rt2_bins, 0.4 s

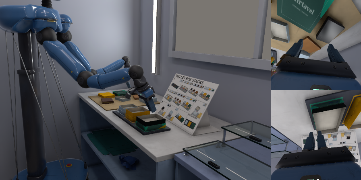R 686 -471 132, 40 17 -90, -42 91 -1, 16. L 605 352 94, 27 -24 -93, 66 75 0, 85. Base. Camera 547 -1752 513, 4 98 -21, 100 -4 1

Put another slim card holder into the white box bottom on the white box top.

0 128 128 128 128 128 128 213 143 152 113 134 134 87 25 128 128 128
